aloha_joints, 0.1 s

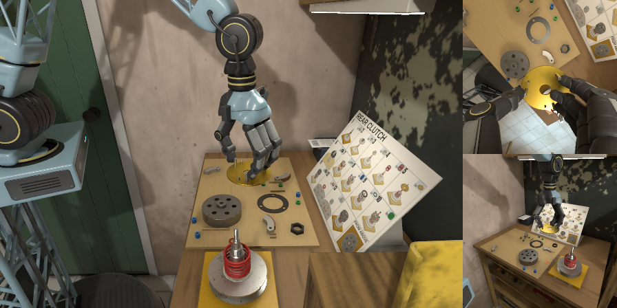R joints 17 20 -15 113 8 47 24, 568 -288 248, 2 0 -100, 48 -88 1, 48, tips 0 -42 175, 30 44 179, 0 30 176, -30 43 178. Torso joints 530. Camera 329 -831 570, 31 83 -46, 93 -37 -4
[0.302, 0.357, -0.264, 1.965, 0.145, 0.820, 0.421, 0.32, 0.000, -0.042, 0.175, 0.030, 0.044, 0.179, 0.000, 0.030, 0.176, -0.030, 0.043, 0.178, 0.530]

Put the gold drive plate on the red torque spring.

[0.358, 0.348, -0.314, 1.952, 0.147, 0.856, 0.433, 0.22, 0.000, -0.022, 0.171, 0.030, 0.026, 0.175, 0.000, 0.030, 0.176, -0.030, 0.028, 0.176, 0.530]
